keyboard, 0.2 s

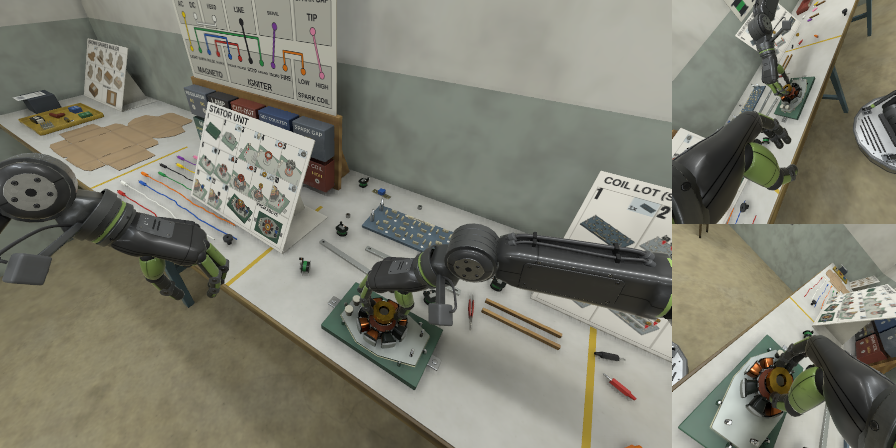R 91 502 323, -1 100 1, -90 -1 43, 36, tips 14 18 124, 25 69 126, 6 70 126, -10 40 61, -21 40 55. L -215 375 276, -1 100 -1, -96 -1 -26, 33, tips 15 -23 124, 24 -70 125, 6 -71 125, -10 -40 66, -22 -39 59. Base. Head 6 41. Camera 1381, 0 66 75, 100 0 0

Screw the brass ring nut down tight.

R> d1 e16 x15 thumb 1 1 0 ring 0 0 -2 little 0 0 -2 L> x1
